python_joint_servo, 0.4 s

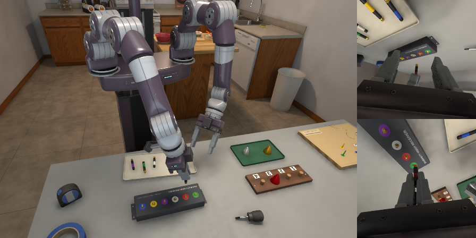R joints -8 55 22 64 30 35 -73, 569 -54 135, 9 31 -95, -84 54 9, 9. L joints -1 41 32 99 -65 -35 7, 477 67 131, 34 -53 -78, 86 51 4, 64. Torso joints 816. Camera 955 -296 672, -72 39 -57, 45 89 3
right.servo_j([-0.135, 0.955, 0.376, 1.121, 0.527, 0.617, -1.273])
right.gripper.move(0.009)
left.servo_j([-0.014, 0.721, 0.567, 1.721, -1.128, -0.613, 0.126])
left.gripper.move(0.064)
torso.move(0.816)

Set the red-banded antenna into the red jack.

right.servo_j([-0.167, 1.053, 0.355, 1.044, 0.410, 0.551, -1.268])
right.gripper.move(0.000)
left.servo_j([-0.032, 0.723, 0.545, 1.722, -1.125, -0.512, 0.168])
